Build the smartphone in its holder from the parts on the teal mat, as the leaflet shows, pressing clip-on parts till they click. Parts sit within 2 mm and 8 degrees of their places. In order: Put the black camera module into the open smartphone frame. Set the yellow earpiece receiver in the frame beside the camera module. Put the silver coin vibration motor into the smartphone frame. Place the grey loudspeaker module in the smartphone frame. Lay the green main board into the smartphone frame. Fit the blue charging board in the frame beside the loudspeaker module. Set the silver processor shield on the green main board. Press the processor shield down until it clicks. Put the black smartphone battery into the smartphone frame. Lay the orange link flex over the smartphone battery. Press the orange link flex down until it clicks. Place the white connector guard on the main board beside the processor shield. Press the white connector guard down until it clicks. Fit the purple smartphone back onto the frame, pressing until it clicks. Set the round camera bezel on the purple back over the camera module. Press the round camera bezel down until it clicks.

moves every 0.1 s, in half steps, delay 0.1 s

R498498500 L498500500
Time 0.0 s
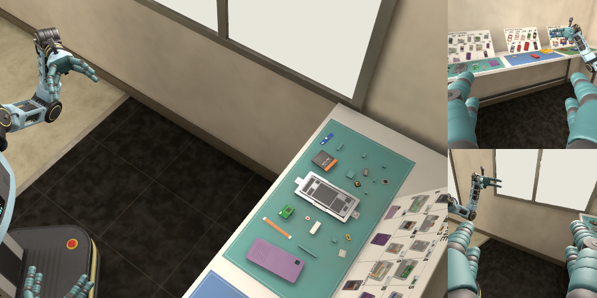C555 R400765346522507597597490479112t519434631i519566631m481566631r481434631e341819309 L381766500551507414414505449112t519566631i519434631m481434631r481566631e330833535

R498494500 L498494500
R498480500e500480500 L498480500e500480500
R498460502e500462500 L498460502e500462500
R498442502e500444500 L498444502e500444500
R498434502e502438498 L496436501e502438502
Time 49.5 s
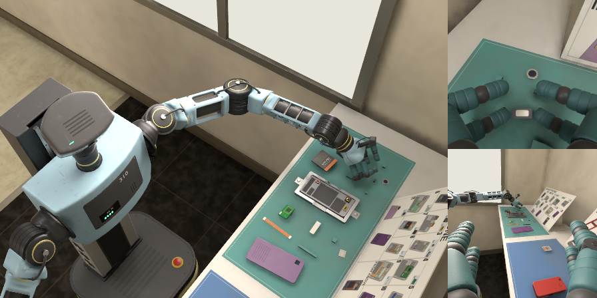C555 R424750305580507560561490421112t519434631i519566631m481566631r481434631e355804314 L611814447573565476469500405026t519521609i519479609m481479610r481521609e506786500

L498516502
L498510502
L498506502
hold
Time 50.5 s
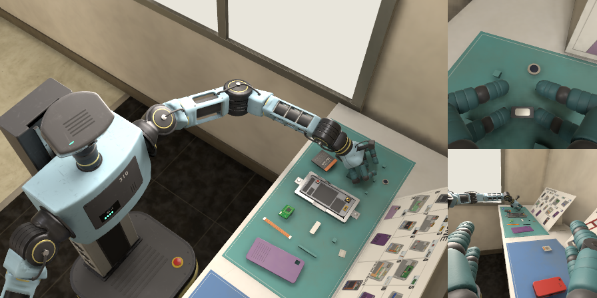C555 R424750305580507560561490421112t519434631i519566631m481566631r481434631e355804314 L611818448573565477470500405023t519519609i519481609m481481610r481519609e506786500

Lt500495500i500505500m500506500r500495500
Lt500495500i500505500m500506500r500495500
Lt500495500i500505500m500501500r500499500
Lt500495500i500505500m500501499r500499499
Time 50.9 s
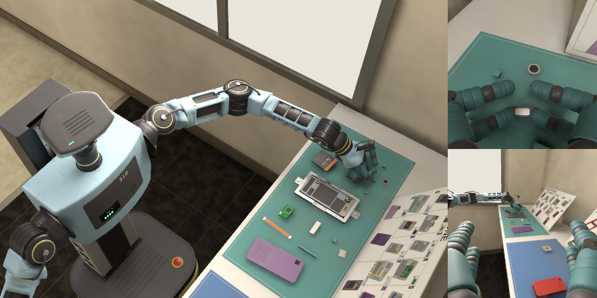C555 R424750305580507560561490421112t519434631i519566631m481566631r481434631e355804314 L611817448573565477470500405011t519513609i519486609m481484611r481517611e506786501

Lt500495500i500505500
L500500500t500495500i500505500
Lt500495500i500505500m500501499
Lt500499499i500502499m500504498r500497498
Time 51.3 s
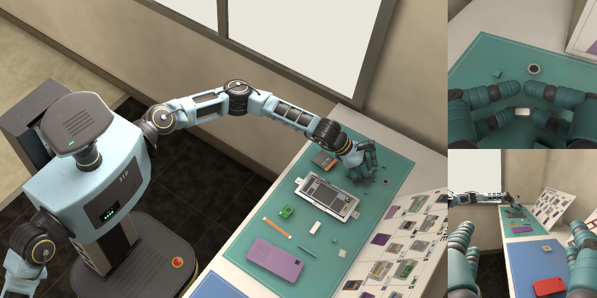C555 R424750305580507560561490421112t519434631i519566631m481566631r481434631e355804314 L611817448573565477470500405000t519507609i519492609m481484610r481517610e506786500

Lt500496495i500508493m500511492r500489493
L498496500t500498497i500504496m500507496r500493496
L496490499t500500499i500500499m500504498r500496498
L485480495500504500500
L467470490500506500500
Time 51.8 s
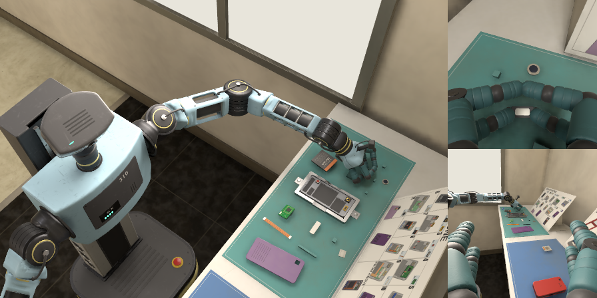C555 R424750305580507560561490421112t519434631i519566631m481566631r481434631e355804314 L611817447573565477469500405000t519506608i519493608m481484610r481517610e506786501

L445466479500512500500m500504497
L422466471498516500500
L401470463500520500500t500498498i500504497m500508495r500492495
L384474456500524500500t500493494i500512490m500516488r500484488
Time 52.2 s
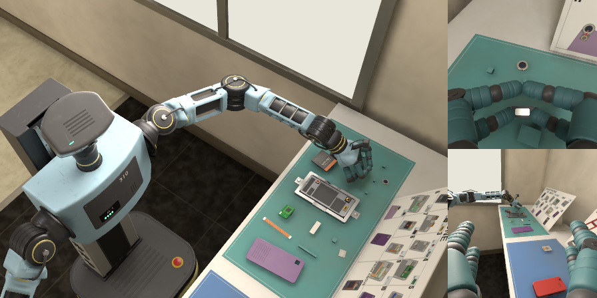C555 R424750305580507560561490421112t519434631i519566631m481566631r481434631e355804314 L602812444571564472464500407000t519507608i519493608m481484610r481517610e502783507

L373480452500526500500t500491492i500514487m500519485r500481485
L367488448500528502500t500494496i500509493m500515489r500485489
L373496452500526502500t500498499i500503497m500510493r500490493
L384502456500524502500t500502502i500498501m500505497r500495497
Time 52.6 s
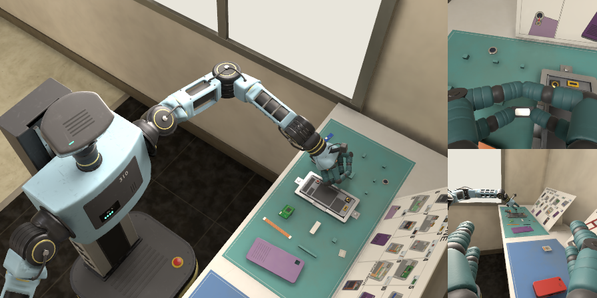C555 R424750305580507560561490421112t519434631i519566631m481566631r481434631e355804314 L583809436568564463452501412000t519505606i519495606m481484610r481517610e496777516

L403508463500522502500t500503502i500497501m500504498r500496498
L422514471500518502500
L445516479t500501500
L466516487500508502500t500495496i500507494m500512492r500488492
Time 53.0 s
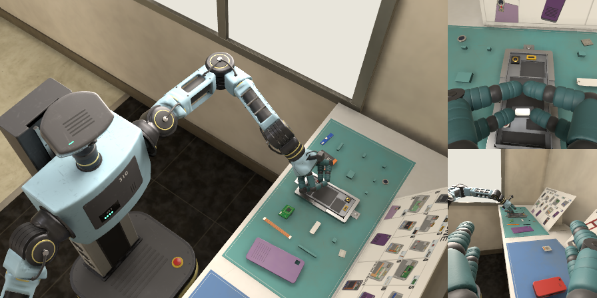C555 R424750305580507560561490421112t519434631i519566631m481566631r481434631e355804314 L568810430563564456442501418000t519508608i519492608m481484610r481517610e492773519

L481512494t500490491i500515487m500519484r500481484
Lt500488489i500517483m500523479r500477479
Lt500493494i500512490m500520483r500480483
Lt500496497i500506495m500516488r500484488
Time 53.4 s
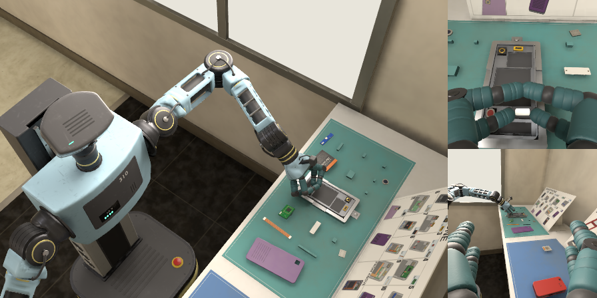C555 R424750305580507560561490421112t519434631i519566631m481566631r481434631e355804314 L564812428562564455440500420000t519505605i519496605m481484610r481517610e492773519

Lt500499499i500502498m500512492r500488492
Lt500503501i500497501m500507495r500493495
L500500502t500504503i500494503m500504498r500496498
L500504502502502502500t500504502
L500510500503504505500t500499499i500501499m500508495r500492495
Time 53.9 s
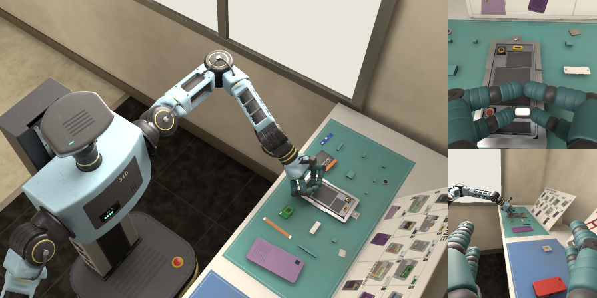C555 R424750305580507560561490421112t519434631i519566631m481566631r481434631e355804314 L564812428561565454440500420002t519509608i519491607m481484610r481517610e492773519

L500512500505504505500t500492494i500511492m500516488r500484488
L500512500t500487489i500518483m500522480r500478480
L500510502504502503500i500516486m500523479r500477479
Lt500494495i500510492m500520483r500480483
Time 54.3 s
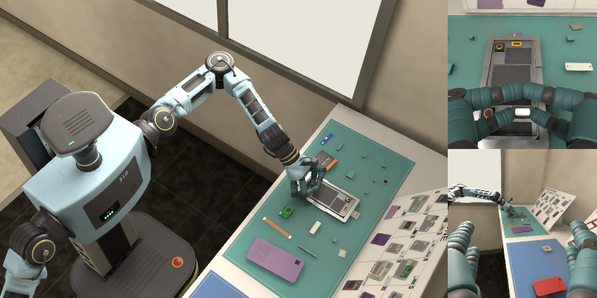C555 R424750305580507560561490421112t519434631i519566631m481566631r481434631e355804314 L565814428559567455439501421000t519505605i519496604m481484610r481517610e492774519

Lt500497498i500505496m500516487r500484487
Lt500501501i500501500m500512492r500488492
Lt500504502i500496502m500507496r500493496
Lt500505503i500493504m500504498r500496498
Li500494503
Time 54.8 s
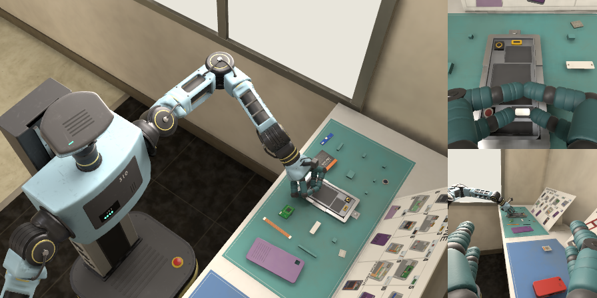C555 R424750305580507560561490421112t519434631i519566631m481566631r481434631e355804314 L565814428558568455438501421000t519508606i519494605m481484610r481517610e493774518

Lt500499500i500500499m500508495r500492495
Lt500492494i500511491m500516488r500484488
Lt500487489i500518483m500522480r500478480
Lt500488490i500516485m500523478r500477479
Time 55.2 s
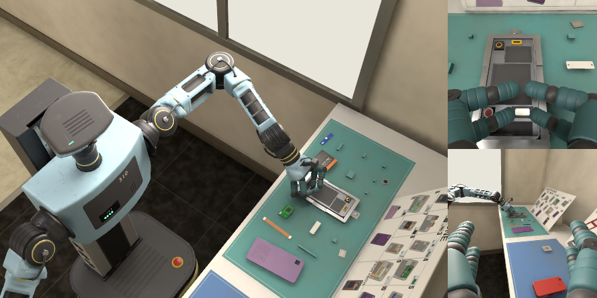C555 R424750305580507560561490421112t519434631i519566631m481566631r481434631e355804314 L564814428558568455438501421000t519506605i519494604m481484610r481516610e493774518

Lt500493494i500511491m500522480r500478481
Lt500496497i500506496m500518485r500482485
Lt500499500i500502500m500514490r500486490
Lt500502502i500498502m500510494r500491494
Lt500505503i500493504m500505497r500496497
Lm500504498r500496498
hold
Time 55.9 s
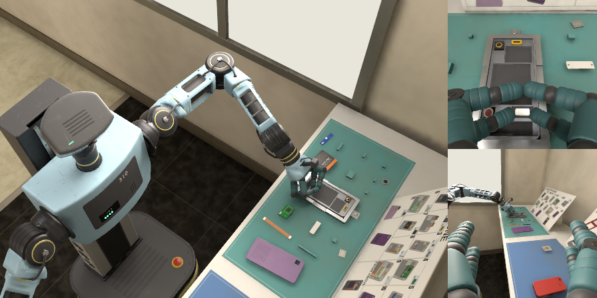C555 R424750305580507560561490421112t519434631i519566631m481566631r481434631e355804314 L565814428558568455438501421003t519510607i519491606m481484610r481517610e493774518

Lt500495496i500506495m500513490r500487491
Lt500489491i500515487m500520483r500480484
Lt500487489i500518483m500523478r500477479
Lt500492494i500513490m500523479r500477480
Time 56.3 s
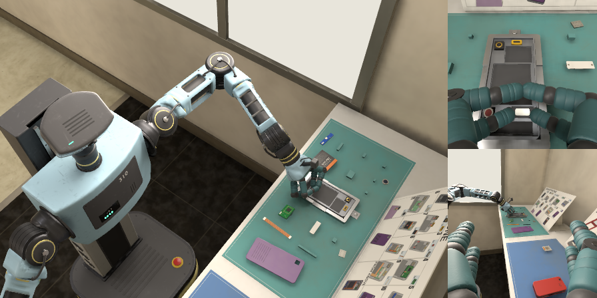C555 R424750305580507560561490421112t519434631i519566631m481566631r481434631e355804314 L564814428558568455438501421000t519506604i519496602m481484610r481516610e493774518

Lt500495497i500507495m500519483r500481484
Lt500499500i500503499m500516488r500485489
Lt500502501i500499501m500511492r500489493
Lt500504503i500494504m500506496r500494497
Lt500505503i500493504m500504497r500496498
Lt500503502i500495503m500505497r500495497
Lt500495496i500506495m500514490r500486490
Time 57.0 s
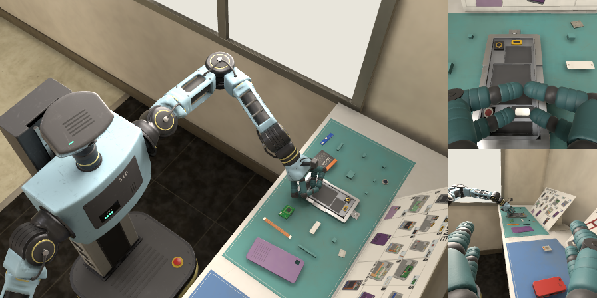C555 R424750305580507560561490421112t519434631i519566631m481566631r481434631e355804314 L564814428558568455438501421004t519510608i519491606m481484610r481517610e493774518

Lt500488490i500516486m500521482r500479483
L498498502500498500500t500487489i500518483m500523478r500477479
Lt500492495i500512491m500522480r500478481
L498500502t500496498i500506496m500519485r500482486
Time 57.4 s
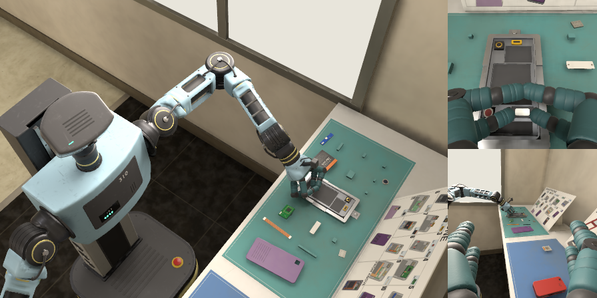C555 R424750305580507560561490421112t519434631i519566631m481566631r481434631e355804314 L564815428558568455439501421000t519506604i519496602m481484610r481516610e493774518

Lt500499500i500502499m500515489r500486490
Lt500502501i500498501m500510493r500490494
Lt500505503i500493504m500505497r500495497
Lt500505503i500493504m500504497r500496498
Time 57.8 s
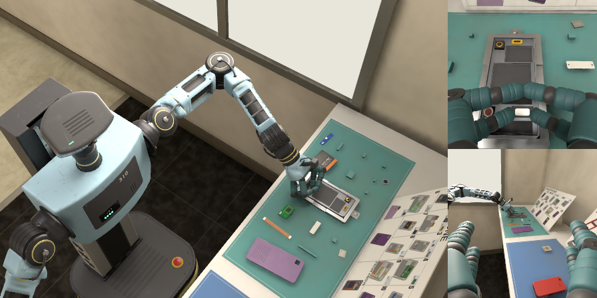C555 R424750305580507560561490421112t519434631i519566631m481566631r481434631e355804314 L564815428558568456439501421000t519508606i519493604m481484610r481516610e493774518

Lt500502501i500497501m500507495r500493496
Lt500494495i500508493m500516488r500485489
Lt500488489i500517484m500522480r500478481
Lt500488490i500517485m500523478r500477479
